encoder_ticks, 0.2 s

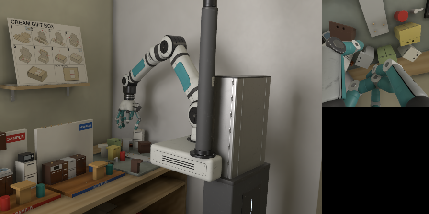R joints 12 34 87 2 56 -41, 658 -118 166, 5 1 -100, 88 47 5, 64, tips 0 -49 147, -14 4 121, 21 30 147, -20 28 147, 20 7 92. Torso joints 636. Base. Camera -687 1110 534, 66 -74 -14, -74 -67 3
2183,2436,3036,2067,2689,1585,64,0,-49,147,-14,4,121,21,30,147,-20,28,147,20,7,92,636,0,0,2048

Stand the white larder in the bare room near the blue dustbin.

2226,2514,2904,2056,2756,1520,64,0,-49,147,-16,5,118,21,29,147,-20,28,147,20,7,94,636,0,0,2048
